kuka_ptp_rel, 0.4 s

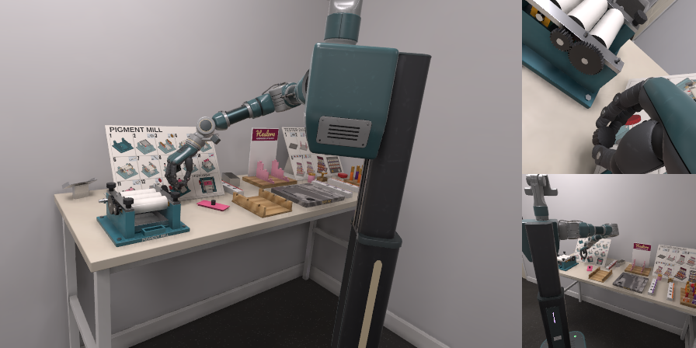R joints 77 71 -102 95 105 -33 -36, 516 -287 888, 0 -1 -100, 68 73 -1, 18, tips 15 30 124, 25 61 126, 6 63 126, -10 42 56, -22 42 51. Torso joints 754. Base. Camera 128 768 1213, 9 -97 -24, -99 -12 9

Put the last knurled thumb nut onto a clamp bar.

PTP_REL {A1 6.26, A2 -3.91, A3 -1.43, A4 2.01, A5 -4.94, A6 -2.88, A7 10.42}
GRIP(2.9)
